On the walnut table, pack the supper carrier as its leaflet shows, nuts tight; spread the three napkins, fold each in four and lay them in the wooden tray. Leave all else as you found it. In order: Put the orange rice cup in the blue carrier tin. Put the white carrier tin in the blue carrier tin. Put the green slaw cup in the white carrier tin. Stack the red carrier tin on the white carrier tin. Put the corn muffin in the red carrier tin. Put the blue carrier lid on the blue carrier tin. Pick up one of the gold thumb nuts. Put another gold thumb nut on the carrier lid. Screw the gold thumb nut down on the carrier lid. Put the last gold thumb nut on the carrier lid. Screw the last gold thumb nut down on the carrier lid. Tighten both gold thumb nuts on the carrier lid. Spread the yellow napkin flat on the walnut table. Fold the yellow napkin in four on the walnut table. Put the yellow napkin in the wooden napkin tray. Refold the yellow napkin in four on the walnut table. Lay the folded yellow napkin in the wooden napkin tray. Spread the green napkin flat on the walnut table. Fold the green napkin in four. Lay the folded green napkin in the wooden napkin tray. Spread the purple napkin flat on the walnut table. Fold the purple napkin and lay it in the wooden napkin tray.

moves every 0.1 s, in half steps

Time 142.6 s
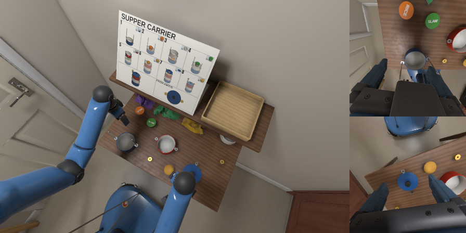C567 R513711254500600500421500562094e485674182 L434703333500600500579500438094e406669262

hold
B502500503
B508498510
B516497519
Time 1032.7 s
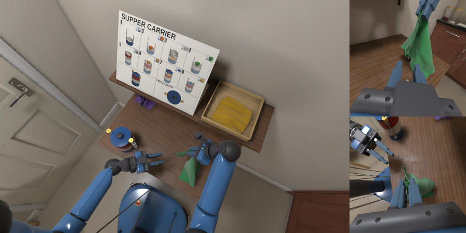C567 R522695288450586515546512588011e524669208 L491716284592531523525500403028e406668203

R497500501500498487500
R497498501501498489500
R497498501500498491500
R497500501500498491500
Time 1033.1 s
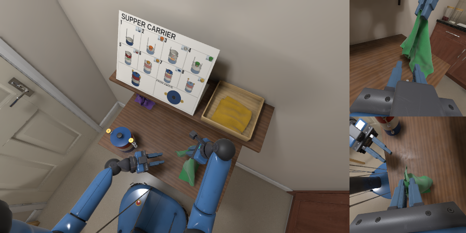C567 R522695288459590514546507588011e523669208 L491716284592531523525500403028e406668203

R499500502501500494500
hold
hold
hold
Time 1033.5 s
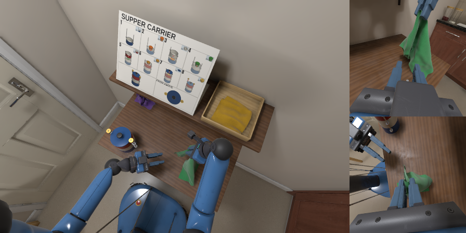C567 R521695289461591514546506588011e522669208 L491716284592530523525500403028e406668203

hold
R500500500501500498500
R500500500504500497500
R500498500507498499500
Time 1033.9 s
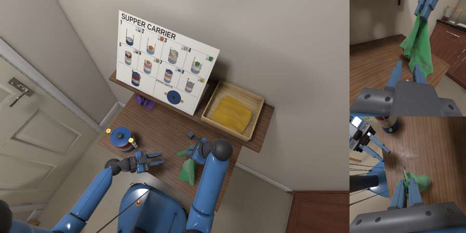C567 R522695289462591516546504589011e522669208 L491716285592531523525500403028e406668203

R500498500512498499500
R501500498517498497500
R501502498519498498500
R500502500520498496500
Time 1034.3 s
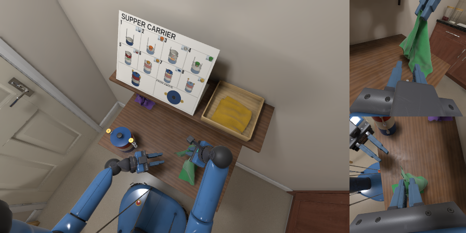C567 R522695289464589527545492589011e521670202 L491716284592531523525500403028e406668203

R502500501520500496500
R502500501521500497500
R500500500521498497500
R500500500520498496500
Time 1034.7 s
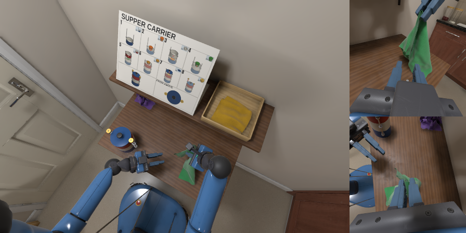C567 R522695289466585540543476587011e519672195 L491716284592530523525500403028e406668203

R500500500520498496500
R501498498521498497500
R501498498521498497500
R502500501521498497500
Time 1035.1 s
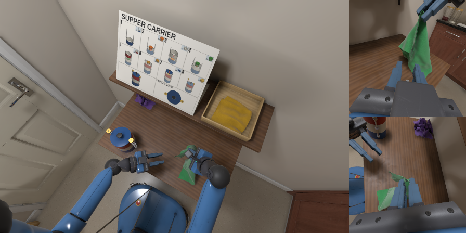C567 R522695289467579553541462583011e516673187 L491716284592530523525500403028e406668203

R502500501521498497500
R500498500520498496500
R500498500520498496500
R501500498516500499500
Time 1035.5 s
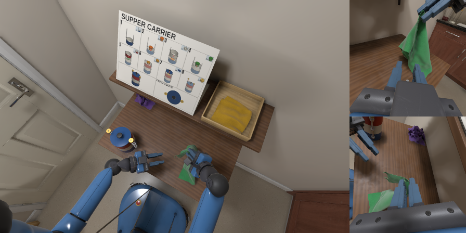C567 R522695289469571563539449576011e514673180 L491716284592531523525500403028e406668203

R501500498512500499500
R500498500508500497500
R500498500505500498500
hold
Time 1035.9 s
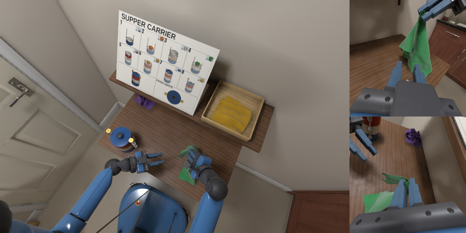C567 R522695289469567567538444573011e512673176 L491716284592531523525500403028e406668203

hold
R500500500
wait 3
R500498500 L502498501
R503496499499498502500 L502496501
R505492498 L503492499
R508488497498498504500 L505490498500502500500
